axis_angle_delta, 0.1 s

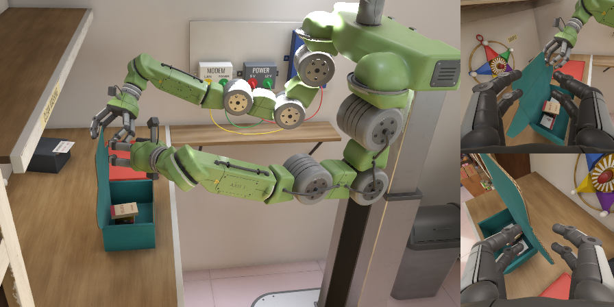R 715 -116 221, 44 63 -64, 82 -58 0, 49, tips 18 -32 146, 18 32 146, -18 33 146, -18 -33 147. L 644 97 309, 51 -82 -27, -86 -46 -22, 50, tips 18 33 147, 18 -33 147, -18 -33 147, -18 33 147. Base. Camera 577 1055 851, -17 -85 -50, -99 16 5

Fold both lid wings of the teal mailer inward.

right position: 0.0 0.0 0.0; gripper: 4.9; thumb: 0.0 0.0 0.0; index: 0.0 0.0 0.0; middle: 0.0 0.0 0.0; ring: 0.0 0.0 0.0
left position: 0.3 3.0 -4.0; rotation: 0.49 0.82 0.29 15.9; gripper: 5.0; thumb: 0.0 0.0 0.0; index: 0.0 0.0 0.0; middle: 0.0 0.0 0.0; ring: 0.0 0.0 0.0
base: 0.0 0.0 0.0
